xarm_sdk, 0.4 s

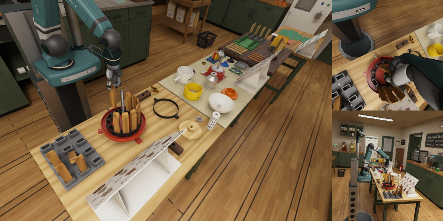R 420 51 1046, 18 -57 -80, -24 76 -60, 0, tips 18 54 118, 23 63 91, 5 64 94. Base. Camera 989 -294 1585, -38 59 -71, 75 65 13
arm.set_servo_cartesian([420.2, 51.1, 1046.4, -143.0, -0.1, -162.2])
arm.set_gripper_position(0)
arm.move_thumb(17.9, 54.0, 117.6)
arm.move_index(22.6, 63.1, 91.1)
arm.move_middle(4.7, 63.9, 93.6)
base.move(0.0, 0.0, 0.0)

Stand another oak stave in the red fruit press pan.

arm.set_servo_cartesian([429.3, 110.4, 1026.0, -143.0, -0.1, -120.5])
arm.move_thumb(18.0, 55.4, 117.4)
arm.move_index(22.6, 62.9, 91.1)
arm.move_middle(4.7, 63.5, 93.6)
